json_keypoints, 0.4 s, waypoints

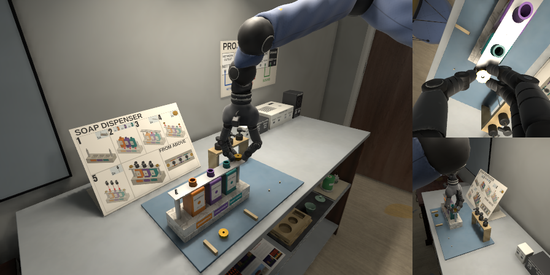R 635 130 988, 0 0 -100, 82 57 0, 17, tips 0 -20 176, 15 19 178, -15 20 178. Base. Camera 165 552 1341, 77 -48 -42, -54 -84 -3
{"arm": {"points": [635.0, 130.8, 1108.3, 620.2, 119.8, 988.3, 650.6, 141.0, 988.4], "thumb": [0.0, -20.3, 176.1], "index": [15.2, 18.6, 177.5], "middle": [-15.2, 20.0, 177.7]}, "base": [0.0, 0.0, 0.000]}

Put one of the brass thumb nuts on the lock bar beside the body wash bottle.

{"arm": {"points": [637.1, 128.6, 1110.7, 630.0, 108.6, 990.7, 644.7, 148.7, 990.7], "thumb": [0.0, -23.3, 176.1], "index": [15.2, 21.6, 177.5], "middle": [-15.2, 22.9, 177.7]}, "base": [0.0, 0.6, 0.000]}
